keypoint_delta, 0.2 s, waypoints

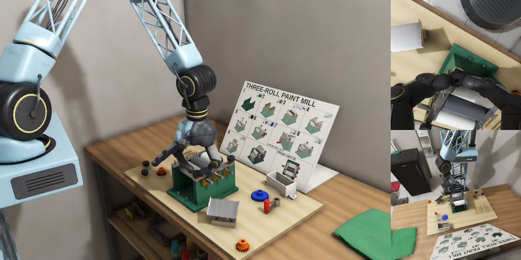R -28 577 999, -5 100 3, -89 -6 45, 18, tips 0 -20 164, 30 126 156, 0 21 165, -30 126 156. Base. Camera 720, -2 41 91, 100 6 0

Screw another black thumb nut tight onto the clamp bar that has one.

R498501501487500506515501494t500503499i500500500m500498500r500499501 B500500500
